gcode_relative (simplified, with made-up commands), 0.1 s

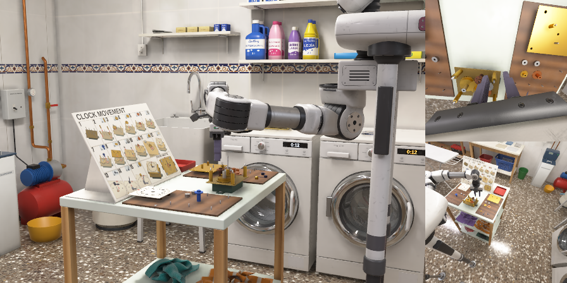R 655 -61 91, 1 0 -100, 29 -96 0, 31. Base. Camera 53 1456 403, 37 -91 -16, -93 -38 0

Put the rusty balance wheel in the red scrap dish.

G91 G1 X-7.2 Y10.7 Z-0.6 A0.4 B0.1 C-5.7 S24.2
